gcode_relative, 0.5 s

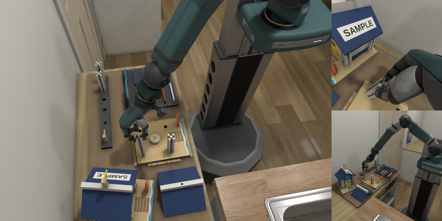R 338 -548 1004, 27 19 -94, -3 -98 -21, 6, tips 15 33 125, 15 64 125, 7 44 69. Base. Camera 733 -542 1741, -54 11 -83, 19 98 1

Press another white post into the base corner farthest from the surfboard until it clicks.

G91 G1 X0.5 Y0.4 Z-7.6 A0.6 B0.2 C0.0 S0.0
